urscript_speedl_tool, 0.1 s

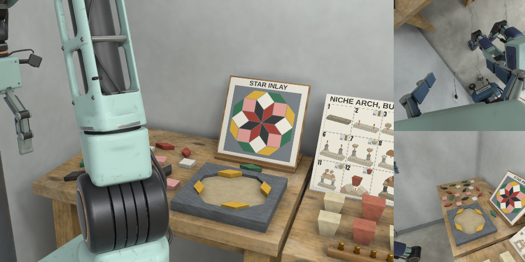R -381 382 846, 5 99 -9, 78 -10 -62, 138. Base. Camera 652, 1 37 93, 100 -2 0

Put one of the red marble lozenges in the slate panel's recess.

speedl(in_tool([0.001, 0.000, 0.000, 0.00, 0.00, 0.00]), a=5)
rq_move(74)
set_base([0.000, 0.000, 0.00])
